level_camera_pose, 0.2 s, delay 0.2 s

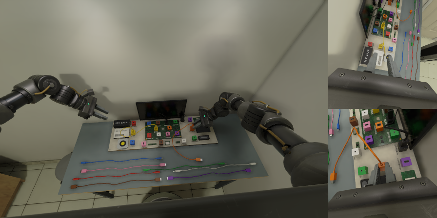R 203 766 463, -61 79 -5, -7 0 100, 16. L -315 588 421, 61 79 5, 8 0 -100, 29. Base. Head -5 52. Camera 827, 0 79 62, 100 0 0
R551692366439579495493500600016 L421647355561579505508500400029 B500500500 E500500

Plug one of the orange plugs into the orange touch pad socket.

R551695366442581495493500600000 L422647356561579505508500400029
